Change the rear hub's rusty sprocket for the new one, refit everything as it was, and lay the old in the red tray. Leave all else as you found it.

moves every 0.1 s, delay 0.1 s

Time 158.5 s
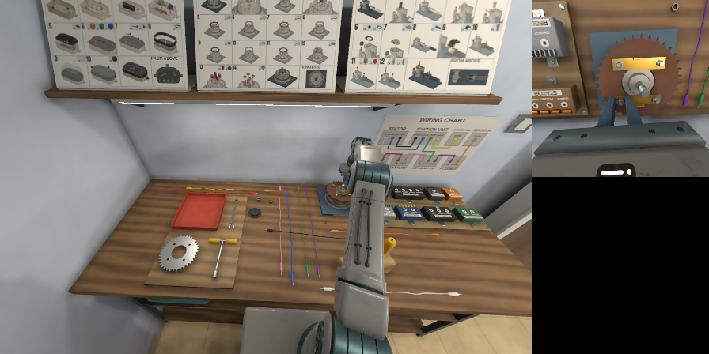C542 R599674427500600500400500508018e569592348 E502541

R500500500500553499500
R500500500500553500500
R500500500500553500500
R500500500500551500500
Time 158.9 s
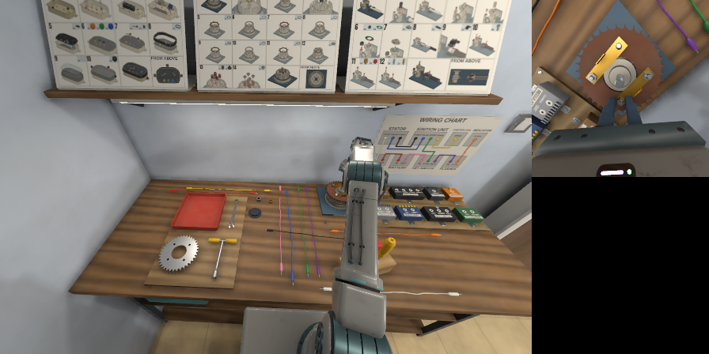C542 R599674427500600500435500576018e566593349 E502541

R500500500501544500500
R500499500501537500500
R500499500500530500500
R500500500500522500482
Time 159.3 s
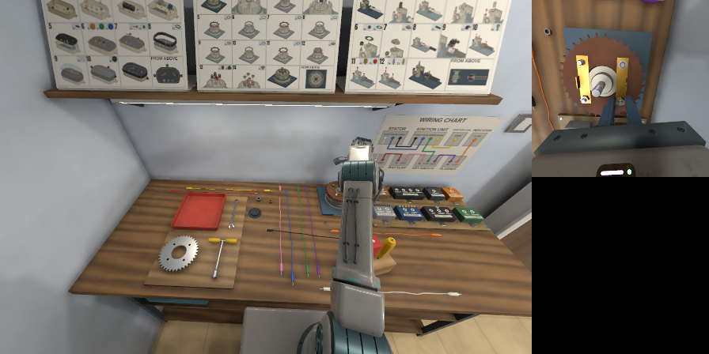C542 R599674427500600500496500600018e563593350 E502541

hold
R500500499500498500500
R500500499500485500500
R500500499499473500500
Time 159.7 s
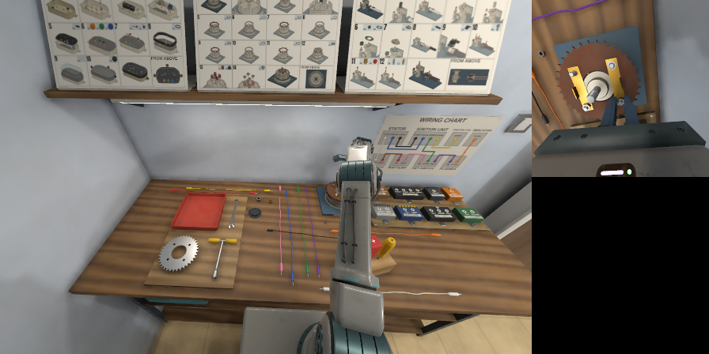C542 R599674427500600500514500599012e563593350 E502541

R500500499499461500500
R500500499500451500500
R500500499500448500500
R500500499500447500500
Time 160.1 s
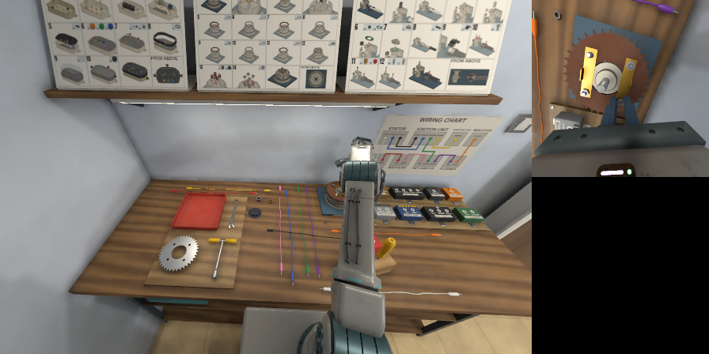C542 R599674427500600500461500592012e565593349 E502541

R500500499499447500500e504500499
R500500499499447500500
R500500499499447500500
R500500499499447500500
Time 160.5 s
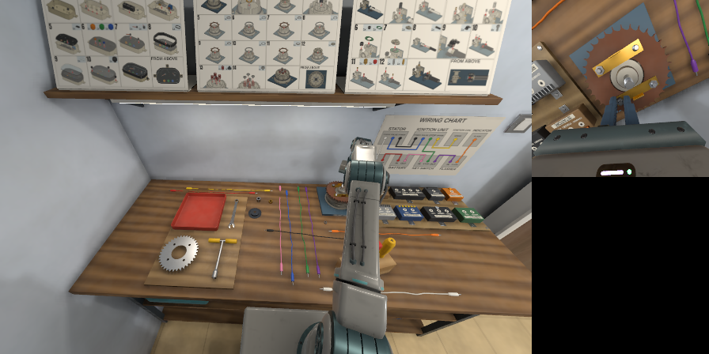C542 R599674427500600500407500538012e567592348 E502541

R500500499499447500500
R500500499500447500500
R500500499500447501500
R500500499499447500500
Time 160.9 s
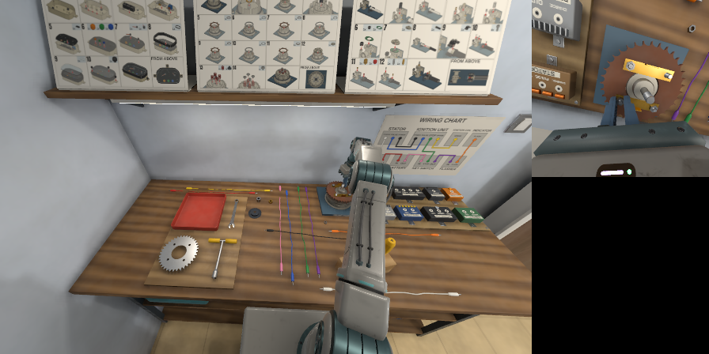C542 R599674427500600500405500470012e570592347 E502541

R501500499499447500500
R501500499500447500500
R501500499500447500500
R501500499500448500500
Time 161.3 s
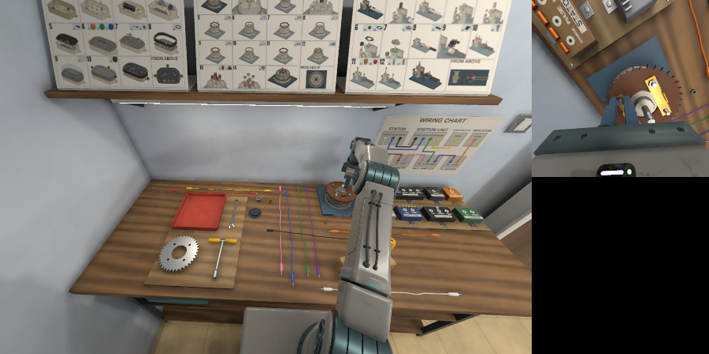C542 R599674427500600500463500407012e573592346 E502541

R500500499499448500500
R500500499499447500500
R500500499500447501500
R500500499500451501500
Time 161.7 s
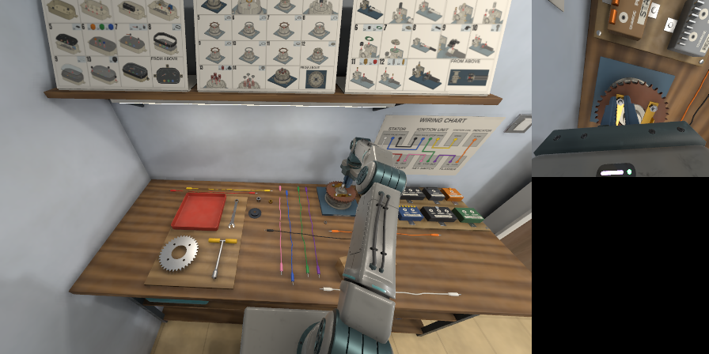C542 R599674427500600500539500408012e576592345 E502541

R501500499500469500500
R500500500500488500500
hold
hold
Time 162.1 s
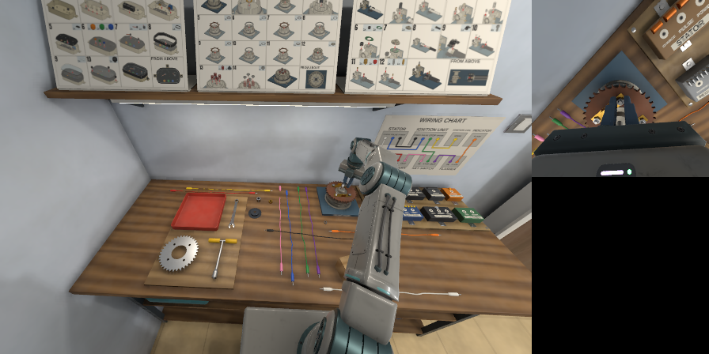C542 R599674427500600501577501436012e578593344 E502541

R501500499500503500510
R501500499500507500506
R500499500500516500500
R499499501500527500500
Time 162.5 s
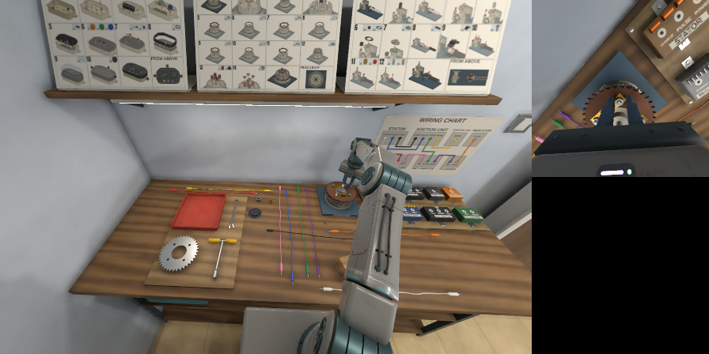C542 R600674427500600500574500432018e578592344 E502541

R499500501500539500500
R500500500500548500500
R500500500500552500500
R500500500500552500500
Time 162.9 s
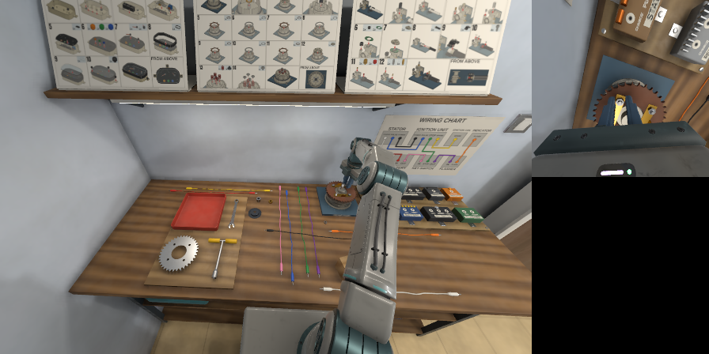C542 R599674427500600500529500404018e576592345 E502541

R500500500500552499500
R501500500500553499500
R500500500500553500500
R500500500500552500500
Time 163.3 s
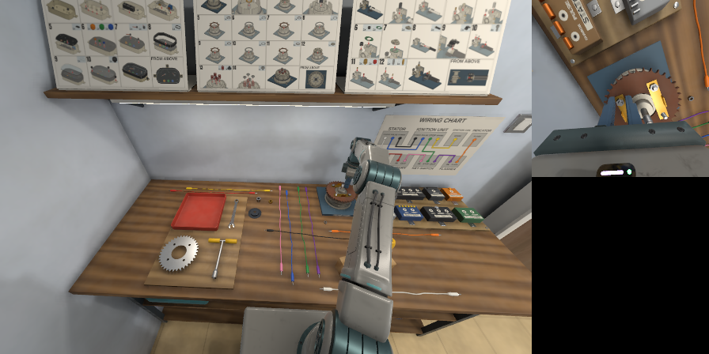C542 R599674427500600500453500412018e573592346 E502541

R500500499500552500500
R500500500500553500500
R500499500500553500500
R500500500500552500500
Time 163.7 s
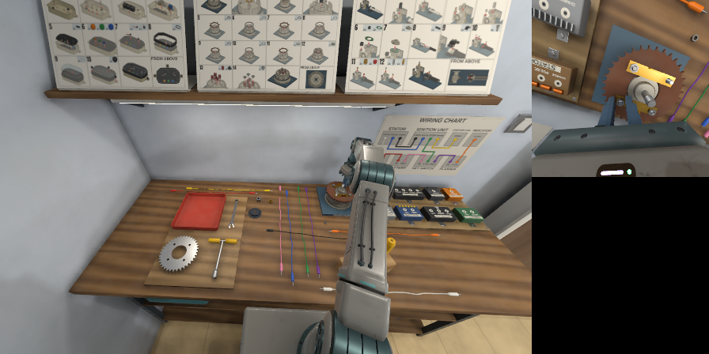C542 R600674427500600500405500470018e570592347 E502541

R500500499500552500500
R500500500500553500500
R500500500500553500500
R500500500500553500500
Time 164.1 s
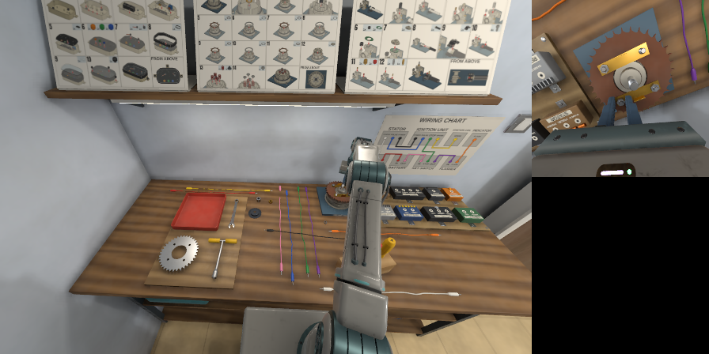C542 R599673427500600500411500546018e567592348 E502541

R500500500500552499500
R500500500500551499500
R500500500500545500500
R500500500500537500500
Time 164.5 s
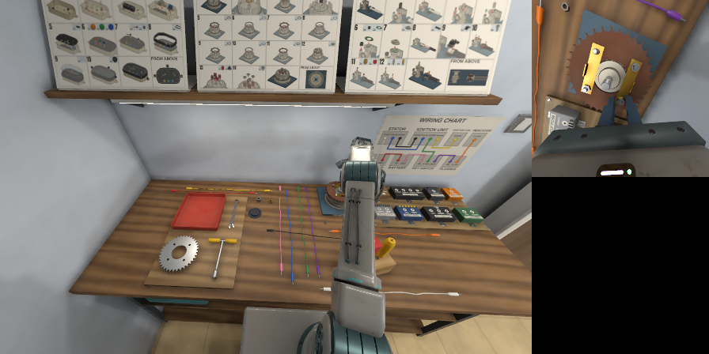C542 R600674427500600500468500595018e564593349 E502541

R500500500500529500500
R500500500501522500482
hold
R500499499500499500500
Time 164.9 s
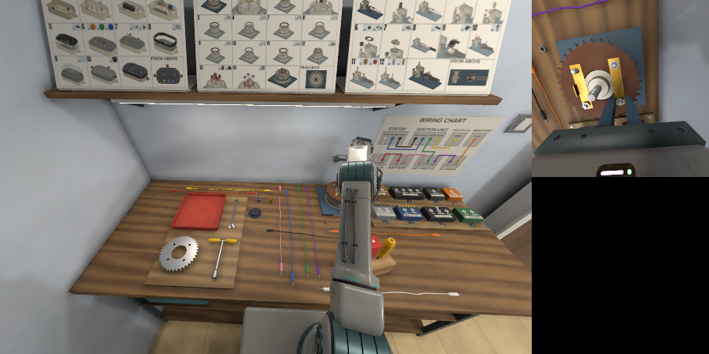C542 R600674427500600500513500599013e563594350 E502541

R500499499499485500500
R500499499499473500500
R500499499500460500500
R500499499500451500500
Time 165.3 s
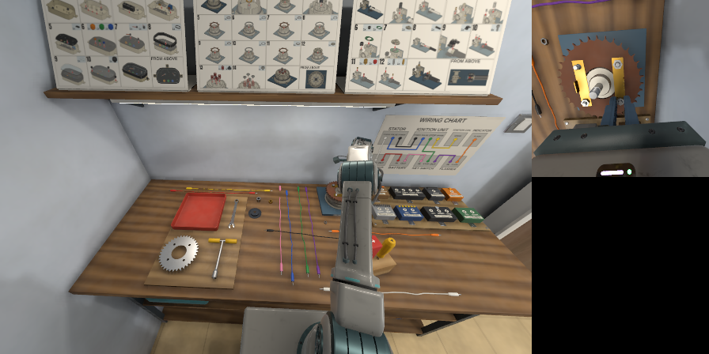C542 R599674427500600500495500600012e563593350 E502541

R500499499499448500500
R500499499499447500500e504501499
R500499499499447500500
R500499499500447500500
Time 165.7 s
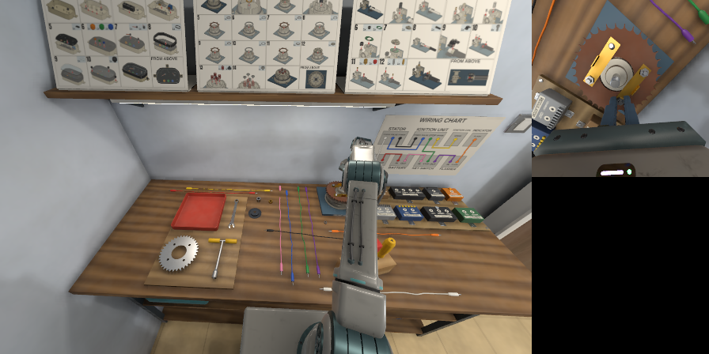C542 R599674427500600500436500577012e565593349 E502541

R500499499500447501500
R500499498499447500500
R500499498499447500500
R500499498499447500500
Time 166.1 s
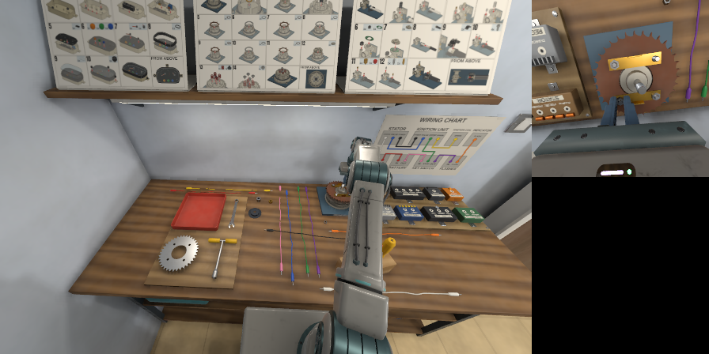C542 R599673427500600500400500509012e568592348 E502541

R500499498499447500500
R500499498499447500500
R501499499500448500500
R501499499500448501500
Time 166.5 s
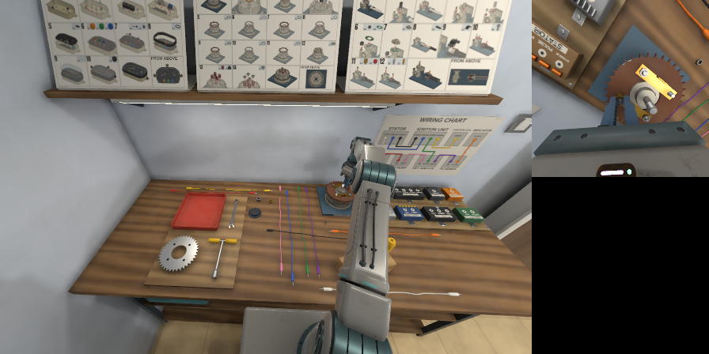C542 R599673427500600500423500436012e571592346 E502541

R501500499499447500500
R501500499500447500500
R501500499500447500500
R501500499500447500500
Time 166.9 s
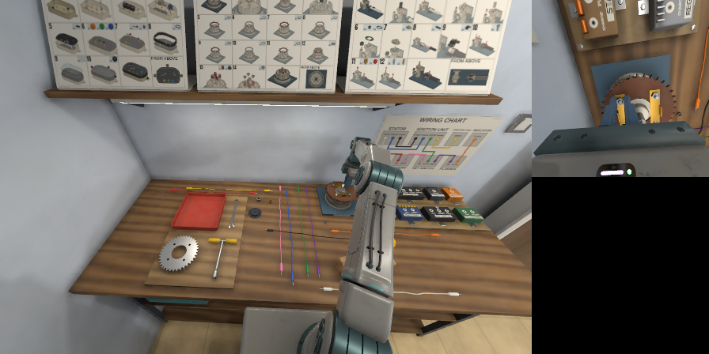C542 R599673427500600500491500400012e575592345 E502541

R501500499499447500500
R501500499499451500500
R501500500500469500500
hold
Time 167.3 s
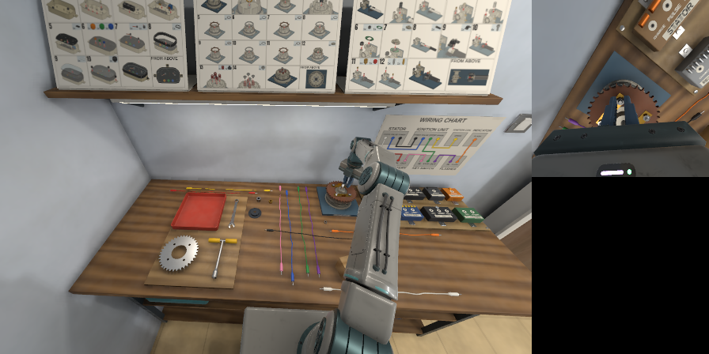C542 R599673427500600500569500428012e578593344 E502541

R500500500500498500500
hold
hold
R501500500500503500510
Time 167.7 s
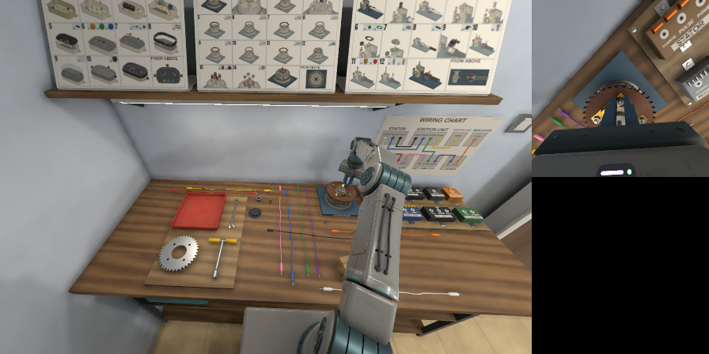C542 R599673427500600500577500436012e578593344 E502541

R501500500500507500506
R500500500500516500500
R499499500500527500500
R499499500500539500500
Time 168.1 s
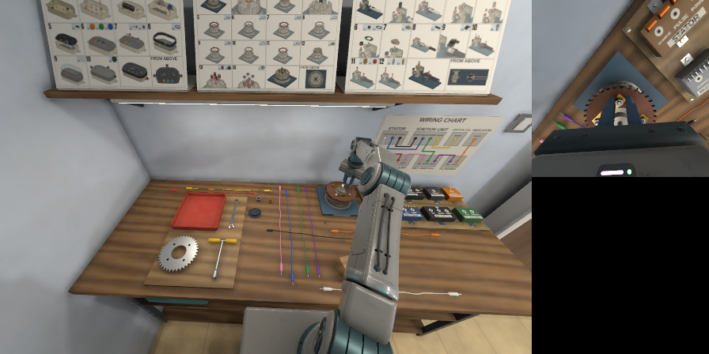C542 R599673427500600500569500427018e578593344 E502541

R500500500500548499500
R500500500500552499500
R500500500500552500500
R500500500500552500500
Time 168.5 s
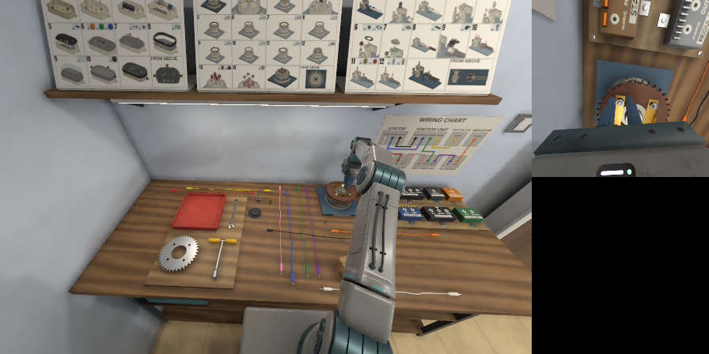C542 R599673427500600500519500402018e575592345 E502541

R500500499500553500500
R499500500500553500500
R500500500500553500500
R501500500500552499500
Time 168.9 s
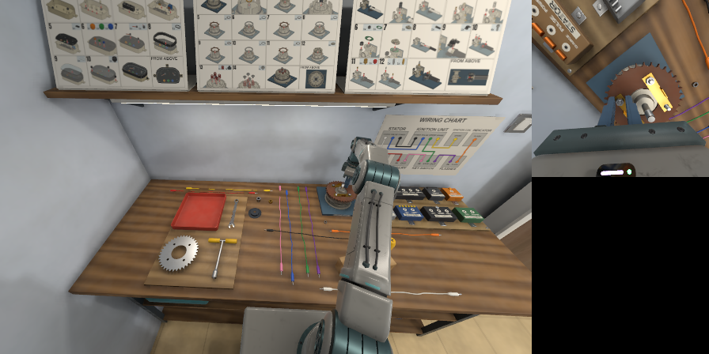C542 R599673427500600500437500423018e572592346 E502541

R500500500500552499500
R500500500500553500500
R500500500500553500500
R501500500500552500500
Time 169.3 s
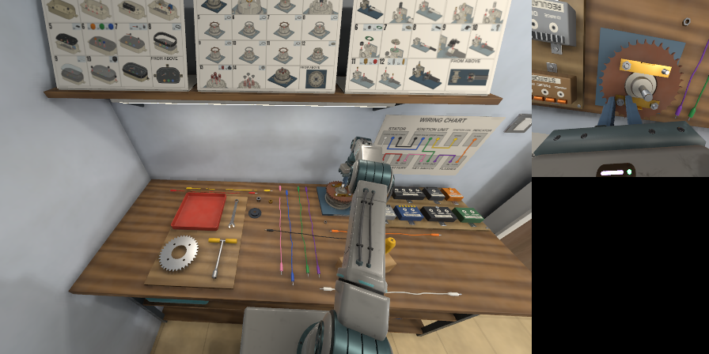C542 R599673427500600500401500489018e569592348 E502541

R500500499500552500500
R499500499500553500500
R500500500500553500500
R500500500500552499500
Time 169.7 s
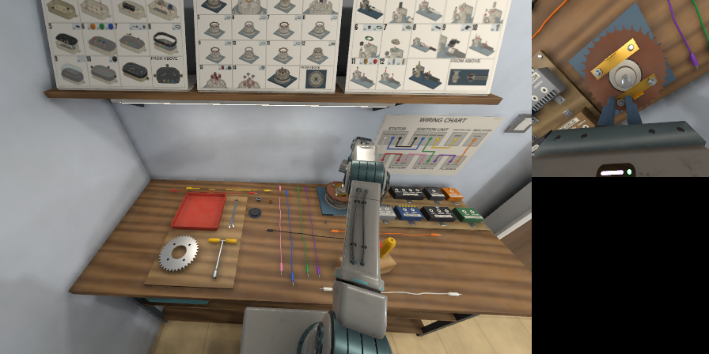C542 R599673427500600500416500554018e566592349 E502541

R500500500500551499500
R500499500500545500500
R500499500501537500500
R501500500501529500500
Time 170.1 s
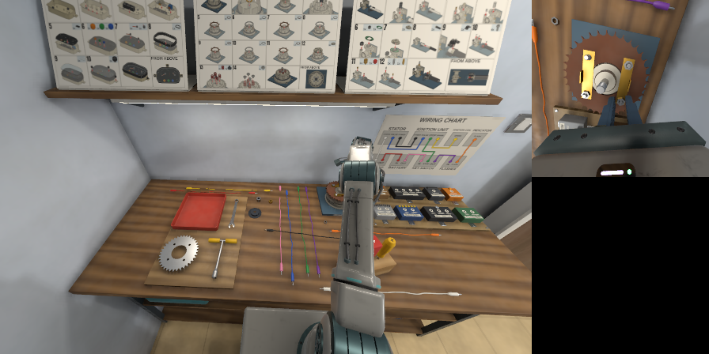C542 R599673427500600500484500599018e564593350 E502541

R500500500500522500482
hold
R500500499500499500500
R500500500500485500500
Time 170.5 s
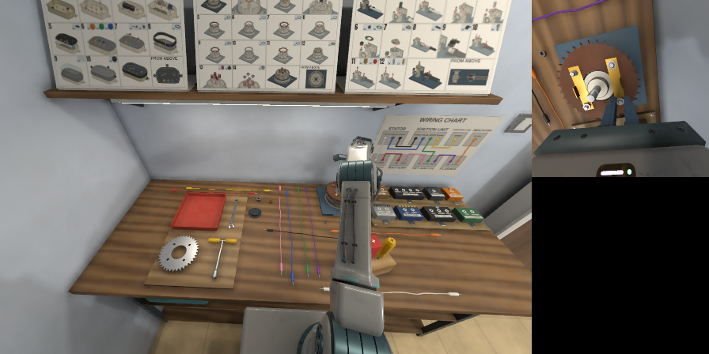C542 R600673427500600500516500599012e563593350 E502541

R500500499500473500500
R500500499500460500500
R500500499499451500500
R500500499499447500500e504501499
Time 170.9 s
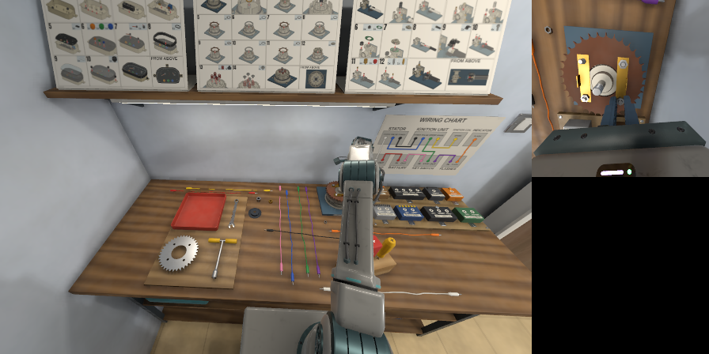C542 R600673427500600501479499598012e564592349 E502541

R500500499499447500500
R500500499499447500500
R500500499499447501500
R500500498499447501500
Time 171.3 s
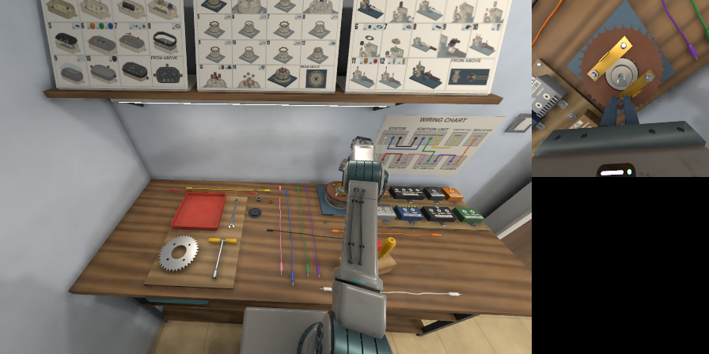C542 R599673427500600500416500555012e566592349 E502541

R500500498500447500500
R500500498500447500500
R500500498499447500500
R500500498499448500500
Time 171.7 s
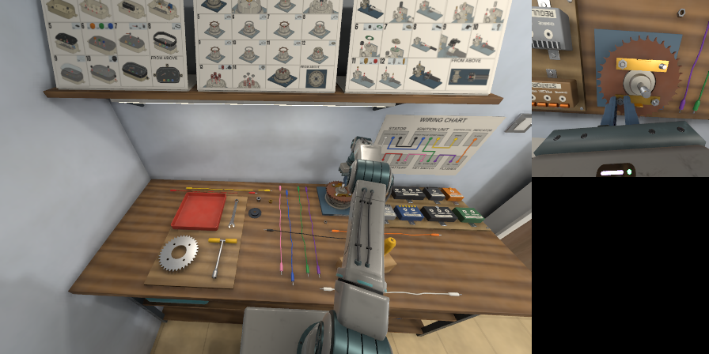C542 R599673427500600501402500480012e569591347 E502541

R500500498499448500500
R501500498499447500500
R501500498499447500500
R501500499499447500500
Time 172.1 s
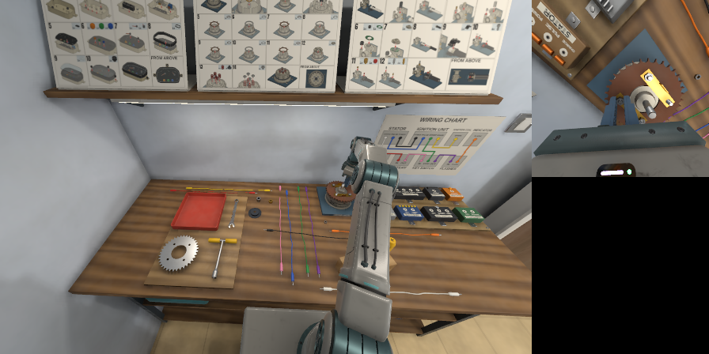C542 R599673427500600500445500417012e572591346 E502541

R501500499499447500500
R501500499500447500500
R501500499500447501500
R501500499499447500500
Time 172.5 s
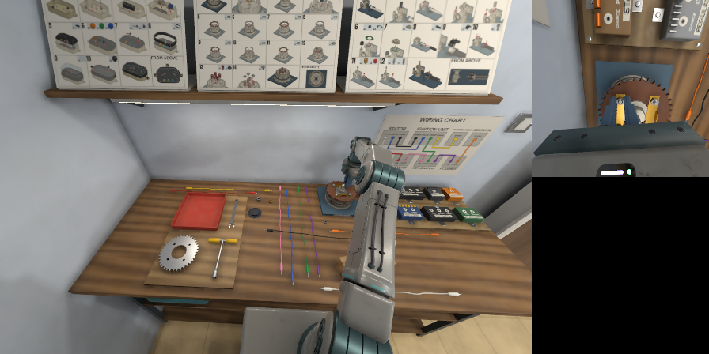C542 R599673427500600500520500402012e575592345 E502541

R501500499500451500500
R501500500500469500500
hold
hold
